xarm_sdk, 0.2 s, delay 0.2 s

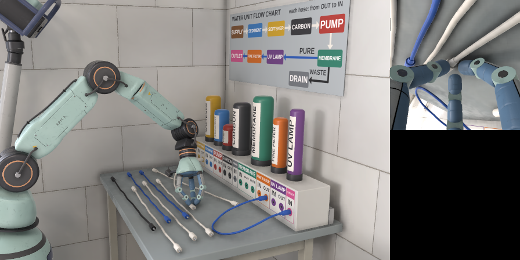R 497 -100 20, -7 -47 -88, 99 6 -11, 11, tips 0 -16 145, 12 7 145, -10 6 145. Base. Camera 4 -1270 523, 39 90 -20, 92 -39 0
arm.set_servo_cartesian([497.2, -99.9, 20.1, -172.6, 27.5, 96.9])
arm.set_gripper_position(67)
arm.move_thumb(0.0, -15.8, 145.1)
arm.move_index(12.0, 6.5, 145.1)
arm.move_middle(-9.8, 5.6, 145.1)
base.move(0.0, 0.0, 0.0)

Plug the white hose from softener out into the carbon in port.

arm.set_servo_cartesian([498.1, -95.3, 17.0, -175.2, 32.0, 96.0])
arm.set_gripper_position(155)
arm.move_thumb(0.0, -21.8, 147.1)
arm.move_index(17.9, 10.5, 146.6)
arm.move_middle(-17.6, 10.3, 146.3)
